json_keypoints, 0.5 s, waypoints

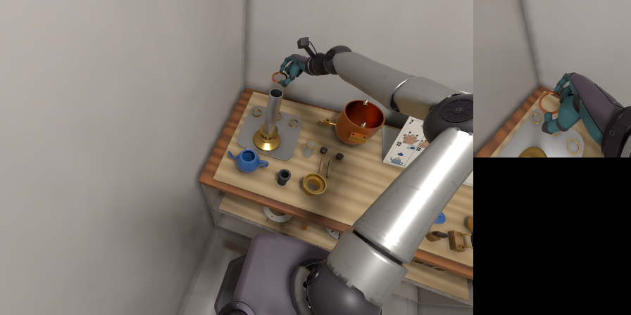R 695 263 216, -17 57 -80, 96 27 -1, 32, tips 16 14 109, 16 78 108, 6 45 64, -10 42 58, -21 41 52. Base. Camera 7 177 763, 48 18 -86, 35 -94 0
{"arm": {"points": [715.8, 194.7, 312.3, 670.3, 256.2, 216.2, 720.7, 270.6, 215.8], "thumb": [15.6, 14.2, 108.9], "index": [15.8, 78.3, 108.1], "middle": [6.5, 44.9, 64.3], "ring": [-9.6, 41.7, 57.8], "little": [-21.5, 40.9, 52.1]}, "base": [0.0, 0.0, 0.000]}

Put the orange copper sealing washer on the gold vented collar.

{"arm": {"points": [617.8, 182.6, 406.6, 584.0, 249.8, 311.3, 620.2, 256.9, 310.6], "thumb": [15.7, 18.3, 108.6], "index": [16.8, 74.2, 107.4], "middle": [6.5, 44.4, 64.9], "ring": [-9.7, 41.8, 57.8], "little": [-20.9, 40.5, 52.3]}, "base": [0.0, -0.2, 0.000]}
